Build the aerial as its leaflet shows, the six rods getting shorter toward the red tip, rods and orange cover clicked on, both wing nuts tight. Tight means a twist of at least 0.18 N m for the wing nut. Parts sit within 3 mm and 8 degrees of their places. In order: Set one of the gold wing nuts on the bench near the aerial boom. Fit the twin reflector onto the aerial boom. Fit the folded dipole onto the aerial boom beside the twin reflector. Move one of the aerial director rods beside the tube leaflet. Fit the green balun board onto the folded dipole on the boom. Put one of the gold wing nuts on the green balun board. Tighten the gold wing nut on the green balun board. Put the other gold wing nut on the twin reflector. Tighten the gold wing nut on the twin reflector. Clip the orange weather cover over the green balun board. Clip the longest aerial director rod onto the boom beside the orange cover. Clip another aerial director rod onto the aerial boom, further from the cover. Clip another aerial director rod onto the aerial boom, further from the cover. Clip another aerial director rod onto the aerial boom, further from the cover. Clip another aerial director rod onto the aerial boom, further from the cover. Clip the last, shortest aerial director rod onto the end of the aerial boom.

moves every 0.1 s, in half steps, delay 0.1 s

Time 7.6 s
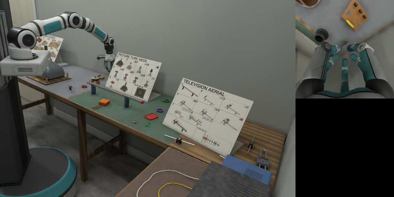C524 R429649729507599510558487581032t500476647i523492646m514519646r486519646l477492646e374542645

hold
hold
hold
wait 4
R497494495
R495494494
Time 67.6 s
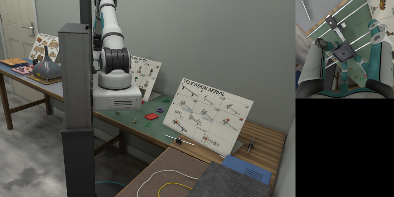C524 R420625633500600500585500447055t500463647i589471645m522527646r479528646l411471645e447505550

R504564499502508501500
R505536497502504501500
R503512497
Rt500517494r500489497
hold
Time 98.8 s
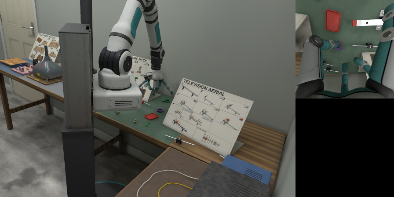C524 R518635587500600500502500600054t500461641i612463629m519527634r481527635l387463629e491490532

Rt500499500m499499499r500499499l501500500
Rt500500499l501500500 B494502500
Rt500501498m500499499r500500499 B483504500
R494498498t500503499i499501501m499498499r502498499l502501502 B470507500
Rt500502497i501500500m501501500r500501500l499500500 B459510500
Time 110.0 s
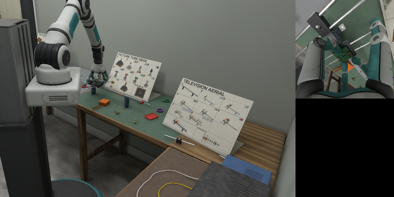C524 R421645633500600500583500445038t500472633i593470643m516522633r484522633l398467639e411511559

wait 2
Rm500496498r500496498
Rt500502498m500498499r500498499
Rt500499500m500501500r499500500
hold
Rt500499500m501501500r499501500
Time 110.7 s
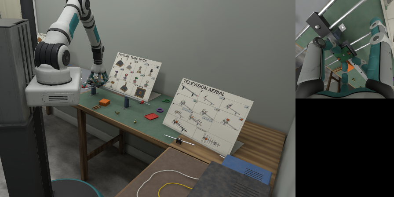C524 R421645632500600500583500445039t500472633i593470643m516522633r484521633l398467639e411511559

Rt500498500i504499498m502502500r499502500l498499499
Rt500495501i511496493m503504501r497505501l494498495
Rt500496501i512496492l495499496
Ri510497493
Ri508497493l496499497
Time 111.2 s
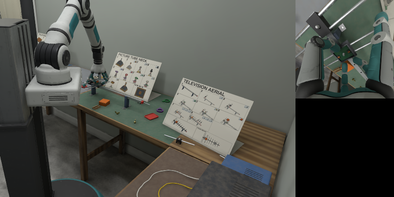C524 R421645632500600500583500445048t500467634i605466636m519526634r481526634l396466637e411511559

Ri507498494m501501500
Ri504499496l496499497
Ri506498494l496499496
Ri504499496l496499496
hold
hold
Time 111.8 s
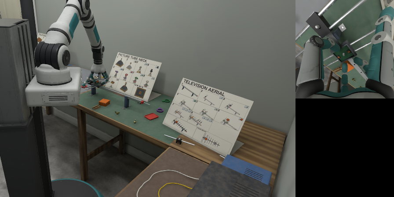C524 R421645632500600500583500445050t500467634i609465633m520527634r481526634l393466635e411511559

R501484496
R504460493500498500500
R521458471500496500500
R546476439500494500500i504498496l494498494
R562490420500492500500t500504499m498497499r502497499
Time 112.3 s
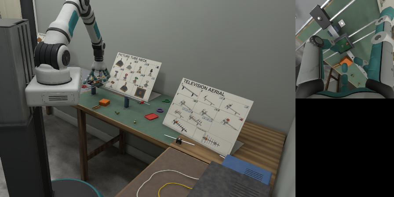C524 R426638626500600500585500447050t500467634i609465633m520527634r481526634l393466635e413504553

R566496420500490500500t500507499m496494499r504494499
R564500419500490500500t500510499m494491499r506492499
R565500417498490499500t500509499m496495499r504495499
R565500417498488499500m496495499r503496499
R565500417500486500500t500502499m499499499r501499499
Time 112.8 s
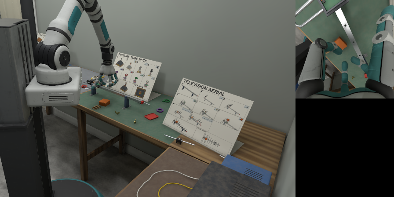C524 R444638603500600500590500456030t500478633i610464632m514519633r486519632l392465633e422496543

R563500417500486500500t500503499i501500499m498498499r502498499l497499497
R563500417498488499500t500501500i503499497m499499500r501499500l495498496
R564500419499488498500t500499500m500500501r500500501
R564500419499486498500t500501499i502500498m499498499r501498499l497499497
R563500417500486500500t500500501i503499497m499499500r501499500l498499498
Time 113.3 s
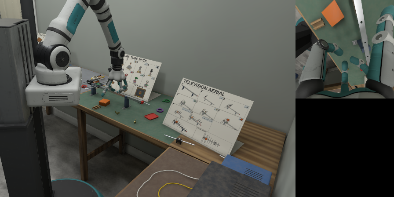C524 R460639583500600500594500467027t500479632i610464632m513518633r487518632l389464630e429492534

R563500417500488500500t500501500r500499500
R565500417499488498500t500502499i501500499m499498499r501498499l503501503
R564500419499488498500t500501500i503499497m500499500r500499500l500500499
R562504419498488499500t500501500m500499500l500501500
R562510419498490499500t500499501m500500501r500500501l498500498
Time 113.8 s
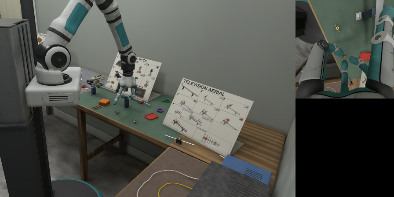C524 R480640558500600500598501480023t500481632i609465633m512516632r488516632l390464632e440491522

R556528425498490499500l498499498
R548552437501490498500i504499496
R532562455501492498500l496498496
R515560477
R504542493499498498500i502499498l497499497
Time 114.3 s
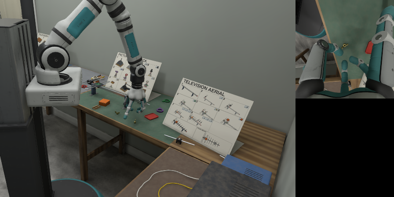C524 R492653543499600501599501487024t500480632i610464632m512516633r488516633l388463630e454499520

R499518498l499500499
R499502498
R499500498i504499496l499500499
hold
hold
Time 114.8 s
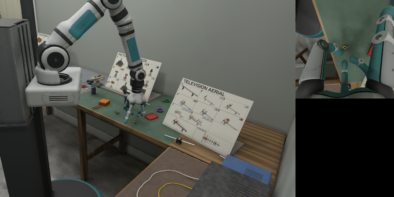C524 R492656543500600500599500488024t500480632i610464632m512516633r488516633l389464631e455501521

R498500499
R498516499
R498536499
R498546499
R499546498
R499538498
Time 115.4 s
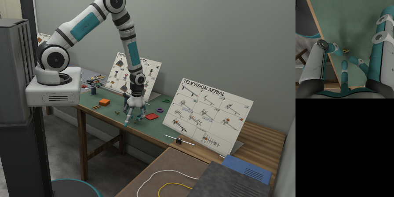C524 R492663543500600500599500488024t500480632i610464632m512516633r488516633l389464631e459506523

R499528498
R499516498
hold
hold
R499500498t500503500i503499497m498498500r502498500
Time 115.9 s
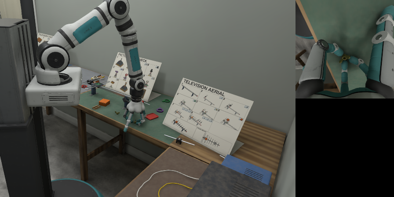C524 R492670543500600500599500488023t500480632i610464632m512516632r488516632l389464631e463511525

Rt500504500m497497500r503497500
Rm497496500
Rt500504501r503497501
R497498497t500504501m497496501r503497501
Rt500504501r503497501
Rt500505500m497496500r503496500
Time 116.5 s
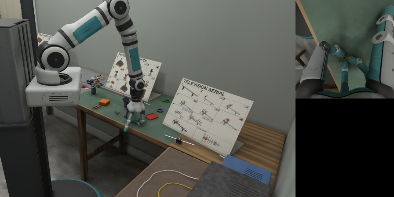C524 R492669543500600500599500488012t500487633i610464632m508511633r492512633l389464631e462511525

Rt500501499m499499499r500499499
Rt500502498i502499498m498498498r501498498l499500499
Rt500503497i498500501m498497497r502497497l503501502
Ri496501503l505502504
Ri495502504l506502505
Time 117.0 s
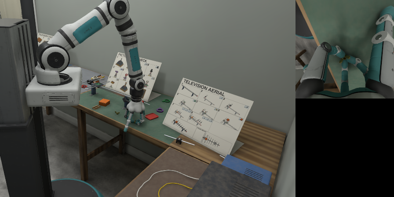C524 R492669543500600500599500488009t500488632i608465633m507510633r492511633l392465634e462511525

Ri496502503
hold
Ri497501503l500500499
R499484498
R499456498
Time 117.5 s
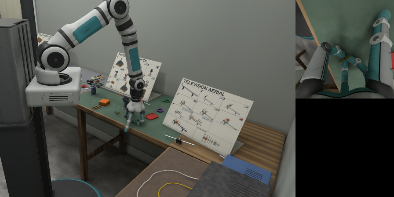C524 R491669543500600501599500488009t500488632i605466636m507510633r492511632l400468640e462510525

R498428501
R492406506
R477410522499492502500i499500501
R455436551499474502500
R441464572500454500500
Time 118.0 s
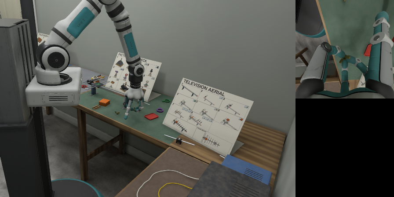C524 R486648549500600500600500497009t500488632i602467638m507510633r492511632l402469641e447495521

R434480580500440500500
R434488580500434500500
R435492576500430500500
R436492573501428502500
R441490572501430502500
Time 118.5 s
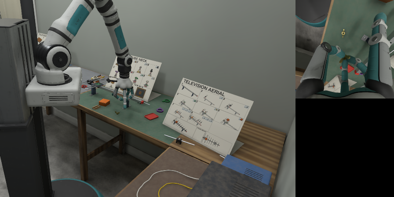C524 R468644572500600500582500558009t500488632i601467639m507510633r492511632l402469641e436494531

R444490569500430500500
R444492567502428501500
R445492565501428502500
R445492565500430500500
R443492564500430500500
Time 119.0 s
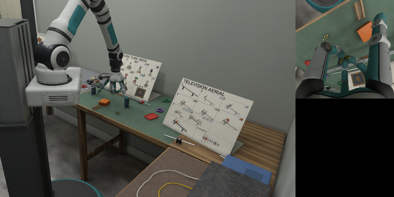C524 R455642589500600500533500595009t500488632i601467639m507510633r492511632l402469641e429495538

R443492564502430501500
R444490567502428501500
R441490570499428502500
R438490573499430502500
R437490577502430501500
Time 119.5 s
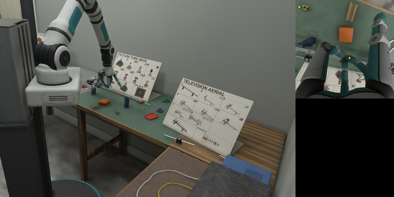C524 R437640611500600499458501591009t500488632i601467639m507510633r492511632l402469641e419500548

R434490578502432501500
R432492580502438501500
R441500570502452501500
R457512552500472500500
R474514530502486501500
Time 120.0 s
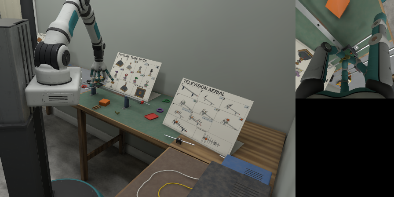C524 R422640630500600500420501560009t500488632i601467639m507510633r492511632l402469641e412506555

R489508509
R498502499
hold
hold
hold
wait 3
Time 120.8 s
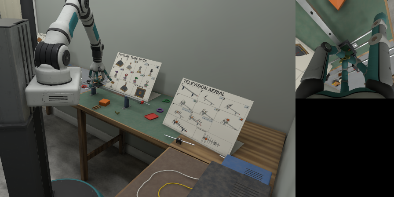C524 R420642633500600500418500558009t500488632i601467639m507510633r492511632l402469641e410509558

hold
R501502498
R501508496
R501510496
R499510498
R498508499500500500500
R501508498
